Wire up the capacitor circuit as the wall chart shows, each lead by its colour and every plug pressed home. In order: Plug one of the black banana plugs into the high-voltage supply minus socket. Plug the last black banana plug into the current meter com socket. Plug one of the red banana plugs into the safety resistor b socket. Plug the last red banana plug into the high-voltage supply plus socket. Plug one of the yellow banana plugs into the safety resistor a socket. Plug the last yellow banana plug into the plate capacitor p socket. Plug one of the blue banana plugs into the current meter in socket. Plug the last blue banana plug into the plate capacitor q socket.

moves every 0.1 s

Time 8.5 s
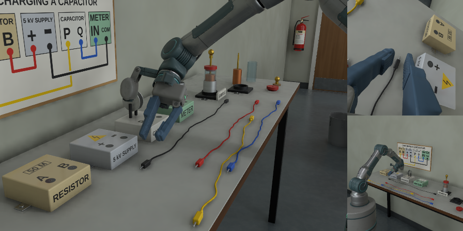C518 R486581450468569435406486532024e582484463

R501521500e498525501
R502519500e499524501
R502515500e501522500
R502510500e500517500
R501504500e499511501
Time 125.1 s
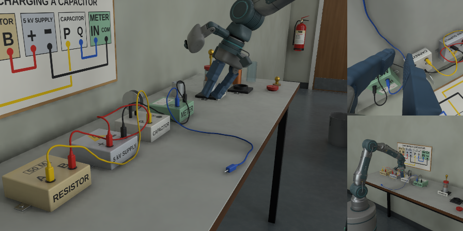C518 R528566500458591493418459460023e625468455

R508503467484512497500
R508502468484512497500
R508503468484512497500
R507503468484512497500
R507504468484512497500
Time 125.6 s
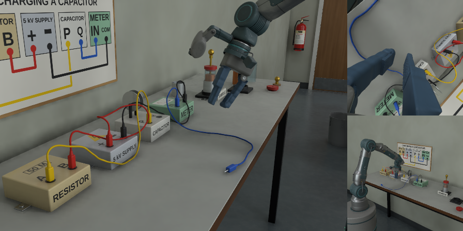C518 R531569484460589478410457491023e627467453

R507504468485512497500
R507505468484511497500
R507505468484511497500
R506505469484512497500
R506506468485512496500
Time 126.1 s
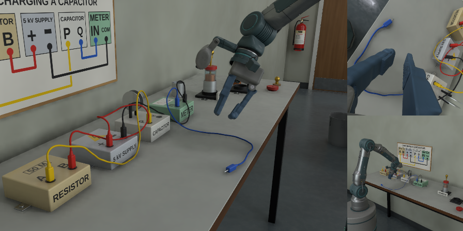C518 R534572469458583463409464521023e629466451

R506507469485512497500
R506509470484512497500
R506510471484512497500
R505512471484512497500
R505514473484512497500
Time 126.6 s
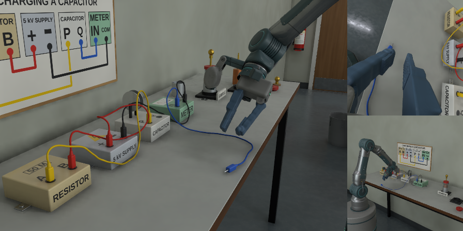C518 R536577454453574452415478548023e629466450

R505517476485512497500
R504519479486511497500
R503520484488509498500
R502520489490507499500
R502516494494504499500
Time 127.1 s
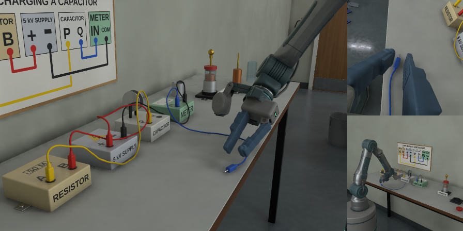C518 R537587446448565445424494565023e622469453

R502510497
R501504499
R501501499500500500500
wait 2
R501498500
R501499500
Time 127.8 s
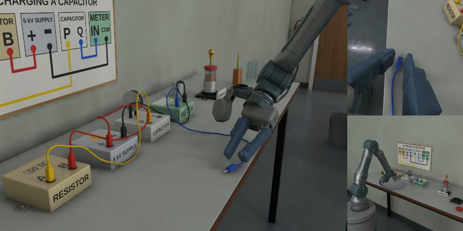C518 R537590445448565445424495565023e619470455

R501501500500501501500
R501503500
R501503500
R501503500500501500500
R501503500499502500500
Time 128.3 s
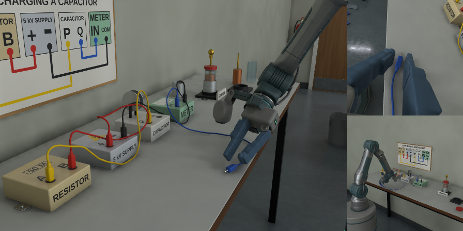C518 R537591445447564445425494566023e618470455

R502504500
R502504500
R501505500
R501504499
R501504499
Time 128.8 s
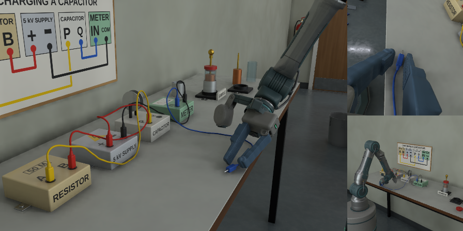C518 R537594445446564445426495567023e616472456

R501504499
R501504500
R501503500
R501499500
hold
hold
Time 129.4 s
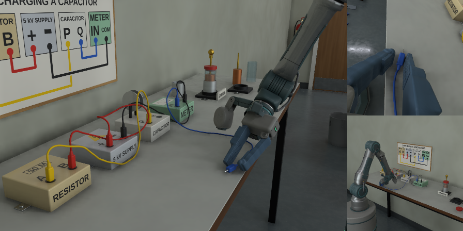C518 R537595445446564445426495567023e615472457

hold
hold
hold
R501499500500500500477
hold
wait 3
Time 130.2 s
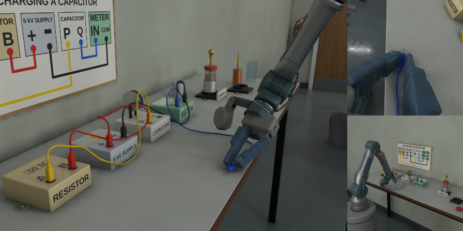C518 R537595445446564445426495567011e615472457

R501496500
R501491500
R501484500
R501479500
R501481500
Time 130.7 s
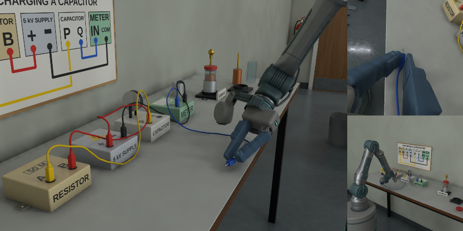C518 R537590445446564445426495567011e619470455

hold
hold
hold
hold
R500494501502499501500
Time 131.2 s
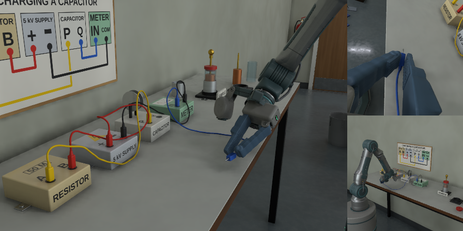C518 R537588445446564445426495567011e621469454

R499488502503498501500
R497481506506496501500
R495478510510493501500
R492478514513491501500
R489480517515489502500
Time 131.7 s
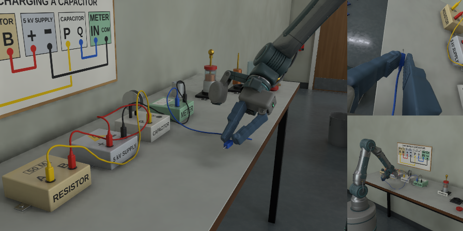C518 R535580449450570449421486559011e626467450

R487483520517488502500
R486485521517488502500
R486487522517488502500
R486488522517488502500
R485488523517488502500
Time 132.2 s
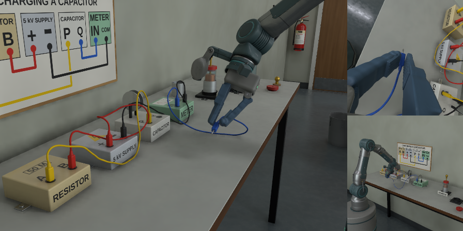C518 R528573460457581461411469534011e626467450

R485489523517489502500
R485490523517489502500
R485490523517488502500
R484490523517488502500
R484491524517488502500
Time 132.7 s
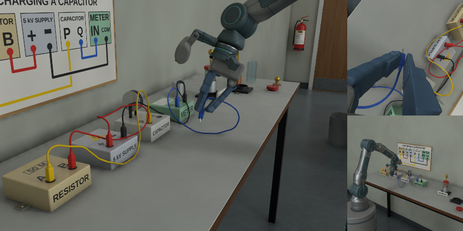C518 R519569471461589477408461504010e622468450

R484492524517488503500
R484492525517488503500
R484492524517488502500
R484493524517489502500
R484493524517489502500
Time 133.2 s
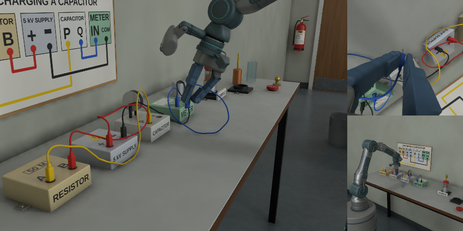C518 R511566484461592495412461474010e617470451

R484494525517488503500
R483495525517488503500
R484496525517488502500
R484497525517488502500
R483500525517488502500
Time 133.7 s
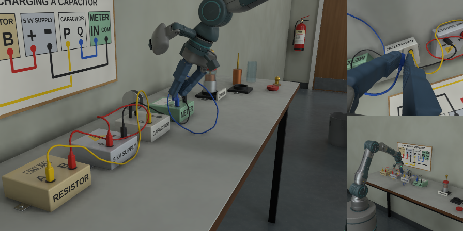C518 R502564496457589513422470445010e612473453

R484503524517488503500
R485506522517488503500
R487511520517489503500
R489515517516489502500
R492520512514491502500
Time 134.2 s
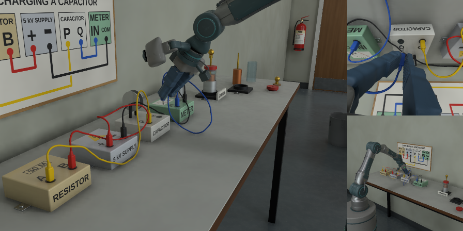C518 R494569507450582528436487424010e606476455

R495519508511493502500
R498516503506496501500
R500510501503498501500
R502504500501499500500
R502501500
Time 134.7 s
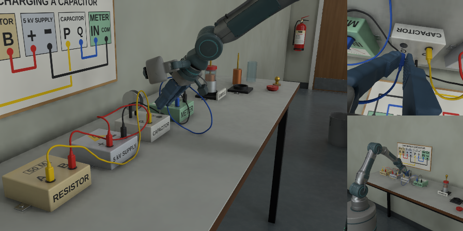C518 R492576509446578533442494419010e603478456

hold
hold
hold
R500499500
R499501501
R498503501
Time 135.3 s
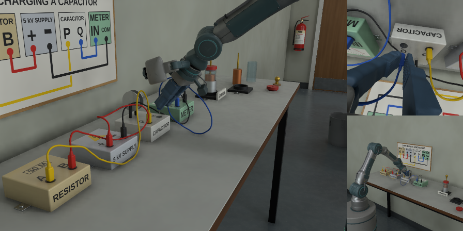C518 R492577509447578532442494419010e603478457

R500504501
R501504500
R502504500
R501504500
R501504500
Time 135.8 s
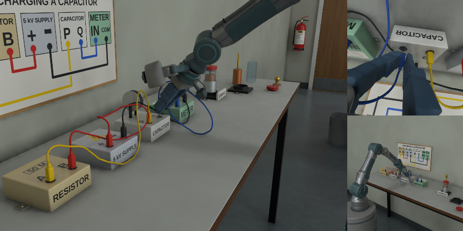C518 R491579510447578532442494419010e601479457

R501504500
R501505500
R501507500
R501508500
R501508500
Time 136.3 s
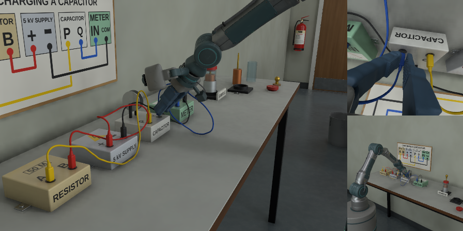C518 R491581509446578533442494419010e600480458

R502510500
R502511500
R501513500
R501514500
R501513500
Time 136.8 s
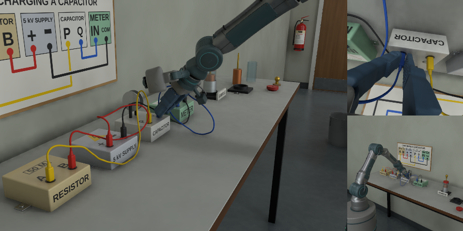C518 R491583509445577533442494419010e600480458

R501516500
R500499500500500500500
R501499500499500499500
hold
hold
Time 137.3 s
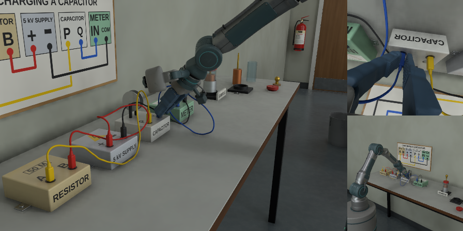C518 R491583510445577533442494419010e600480458

hold
hold
R501498500500500499500
R501497500
hold
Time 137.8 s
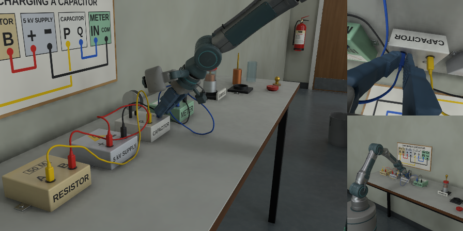C518 R491583510446578533442494419010e600480458

hold
R501499500
R501500500500500500513
hold
hold
hold
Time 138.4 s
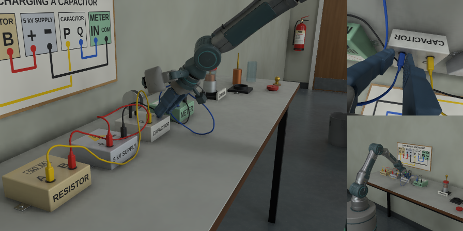C518 R491583510446578533442494419023e600480458

hold
R502498499
R503496497
R505491495
R508486493
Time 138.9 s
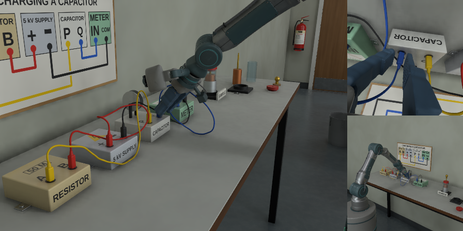C518 R492581508446578533442494419023e601479457

R512480491
R517475489500500500540
R520468488500500500540
R522463487500500500540
R522458487500500500540
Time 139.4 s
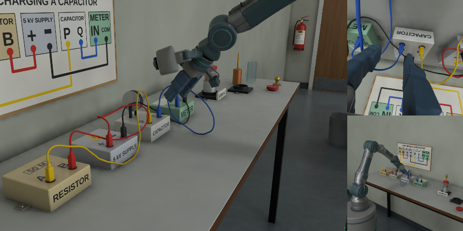C518 R501567503446578533442494419062e612472452

R522456488500500500520
R519456489
R516460491
R512470493
R508481496
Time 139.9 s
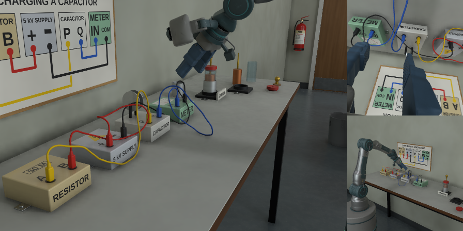C518 R508549498446577533442494419070e627466446

R504491498
R502496499
hold
hold
hold
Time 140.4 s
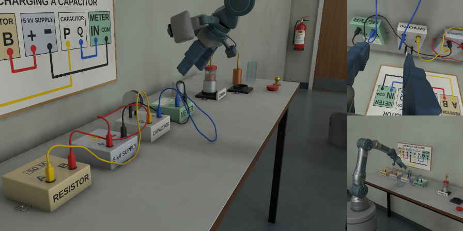C518 R509547498446578533442494419070e628466445

hold
hold
hold
hold
hold
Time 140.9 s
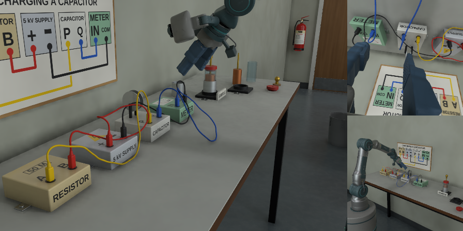C518 R509547498446578533442494419070e628466445

hold
hold
hold
hold
hold
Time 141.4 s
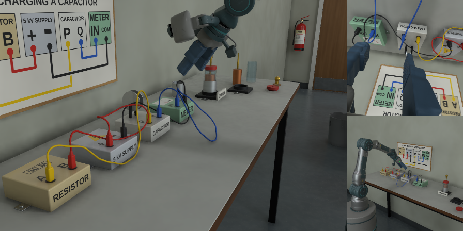C518 R509547498446578533442494419070e628466445

done
